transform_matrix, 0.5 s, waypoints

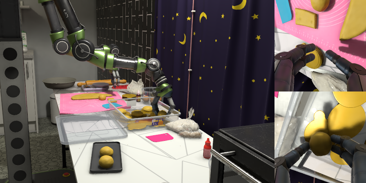R 570 -418 806, -1 0 -100, -55 83 0, 40, tips 0 -29 145, 12 28 146, -12 28 146. L 510 185 835, 1 -46 -89, -3 89 -46, 20, tips 0 19 145, 12 -18 146, -12 -18 146. Base. Camera -53 -1649 1232, 36 91 -22, 93 -36 1
right matrix: -0.833 -0.553 -0.009 0.570 -0.553 0.833 -0.001 -0.418 0.008 0.004 -1.000 0.806; gripper: 0.040; thumb: 0.000 -0.029 0.145; index: 0.012 0.028 0.146; middle: -0.012 0.028 0.146
left matrix: -1.000 -0.028 0.013 0.510 -0.031 0.889 -0.456 0.185 0.001 -0.456 -0.890 0.835; gripper: 0.020; thumb: 0.000 0.019 0.145; index: 0.012 -0.018 0.146; middle: -0.012 -0.018 0.146
base: 0.000 0.000 0.000

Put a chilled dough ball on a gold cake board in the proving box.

right matrix: -0.832 -0.555 -0.002 0.570 -0.555 0.832 0.000 -0.418 0.001 0.001 -1.000 0.778; gripper: 0.026; thumb: 0.000 -0.026 0.144; index: 0.012 0.025 0.145; middle: -0.012 0.025 0.145
left matrix: -1.000 -0.028 0.013 0.510 -0.030 0.889 -0.456 0.185 0.002 -0.457 -0.890 0.835
